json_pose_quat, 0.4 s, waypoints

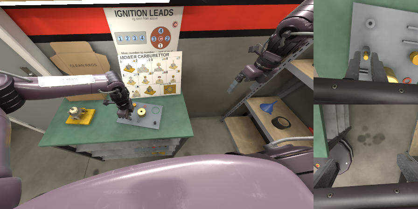R 390 -474 267, 0 0 -100, 0 -100 0, 110. L 466 99 54, 0 0 -100, 95 -30 0, 18. Base. Camera 127 -15 631, 56 -10 -82, -18 -98 0
{"right": {"position": [0.390, -0.474, 0.267], "rotation": [0.001, -1.000, 0.000, 0.001], "gripper": 0.110}, "left": {"position": [0.466, 0.099, 0.054], "rotation": [0.001, -0.806, -0.592, 0.000], "gripper": 0.018}, "base": [0.000, 0.000, 0.000]}

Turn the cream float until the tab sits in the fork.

{"right": {"position": [0.390, -0.475, 0.267]}, "left": {"position": [0.475, 0.133, 0.101], "rotation": [0.001, -0.814, -0.582, -0.001], "gripper": 0.052}}
